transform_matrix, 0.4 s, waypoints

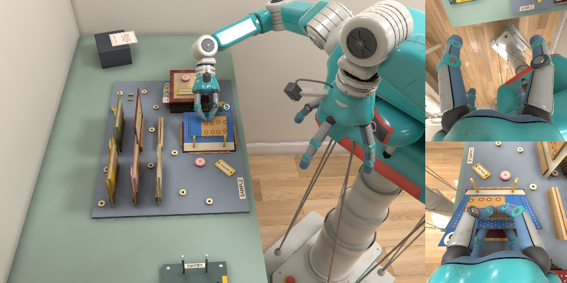R 261 -459 64, 47 63 -62, 28 -77 -57, 11, tips 0 -10 123, 11 0 123, 0 14 123, -14 0 124. L 352 -36 397, 0 0 -100, 0 -100 0, 126, tips 0 73 123, 73 0 123, 0 -73 123, -73 0 123. Base. Camera 804 142 883, -45 -48 -75, -75 66 3
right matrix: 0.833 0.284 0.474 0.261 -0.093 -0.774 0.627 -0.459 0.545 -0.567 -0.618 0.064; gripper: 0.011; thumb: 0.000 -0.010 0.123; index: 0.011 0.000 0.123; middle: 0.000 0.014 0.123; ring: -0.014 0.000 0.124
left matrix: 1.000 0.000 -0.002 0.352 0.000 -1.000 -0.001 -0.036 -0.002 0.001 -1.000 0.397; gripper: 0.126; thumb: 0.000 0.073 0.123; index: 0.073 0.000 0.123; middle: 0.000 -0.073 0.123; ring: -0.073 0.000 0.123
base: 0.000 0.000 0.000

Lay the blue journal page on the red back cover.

right matrix: 0.833 0.284 0.474 0.261 -0.093 -0.774 0.627 -0.459 0.545 -0.566 -0.618 0.064; gripper: 0.009; middle: 0.001 0.014 0.123; ring: -0.014 0.000 0.123
left matrix: 1.000 0.000 -0.002 0.353 0.000 -1.000 -0.001 -0.036 -0.002 0.001 -1.000 0.397
base: 0.000 0.000 -0.001
